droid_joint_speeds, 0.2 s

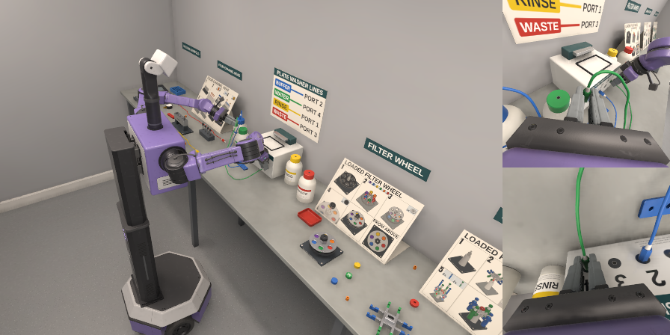R joints 104 18 60 84 68 64 -134, 612 -52 72, 38 4 -92, -10 99 0, 14. L joints 103 81 71 116 117 22 -43, 565 225 227, 64 -67 -37, -72 -69 -1, 14. Torso joints 780. Base. Camera -256 -1339 1108, 43 71 -56, 87 -49 5

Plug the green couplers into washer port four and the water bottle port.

[0.02, 0.03, 0.01, 0.06, 0.01, 0.02, 0.01, 1.00, 0.01, 0.04, 0.00, 0.04, -0.03, 0.00, 0.02, 1.00, 0.000, 0.000, 0.000, 0.00]
